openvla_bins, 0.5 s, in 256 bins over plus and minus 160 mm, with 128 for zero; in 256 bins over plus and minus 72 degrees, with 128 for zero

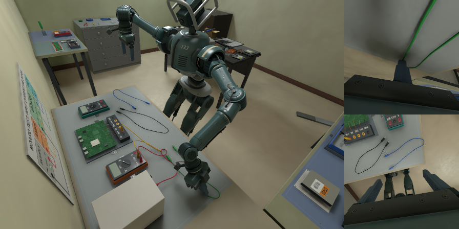R -263 -358 962, -6 75 66, -57 -57 59, 110. L 139 328 678, 38 88 29, 64 -47 60, 0. Base. Camera 709, 6 -75 -66

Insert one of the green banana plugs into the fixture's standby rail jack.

128 128 128 128 128 128 255 164 158 99 127 128 128 0 128 128 128
